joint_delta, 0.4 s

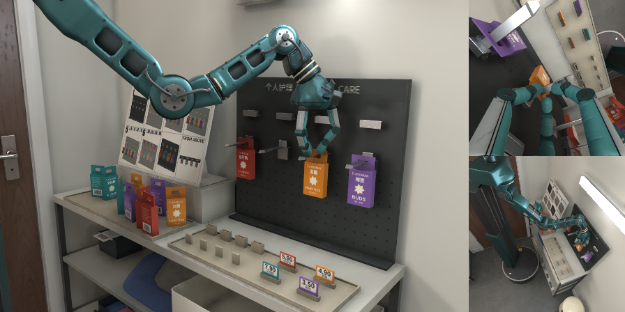R joints 0 40 83 -15 -84 -158, 635 -21 256, 3 2 -100, -91 42 -2, 19, tips 0 -17 153, 15 9 152, -16 9 153. Torso joints 840. Base. Camera 265 -838 427, 22 95 -21, 97 -23 0

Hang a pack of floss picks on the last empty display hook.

R495510480496510507501t500500500i500500500m500500500
